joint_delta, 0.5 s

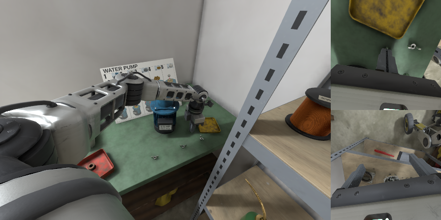R joints 46 135 -120 132 66 -24 3, 13 -457 46, 0 0 -100, 0 100 0, 110. L joints 75 31 -96 60 -95 72 -8, 552 240 22, 0 0 -100, -62 -79 0, 2. Torso joints 436. Base. Head 39 39. Camera 107 54 520, 60 49 -63, 63 -78 0

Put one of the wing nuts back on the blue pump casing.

R498501502501503501498500 L630557511587556619378498 T499 B500500500
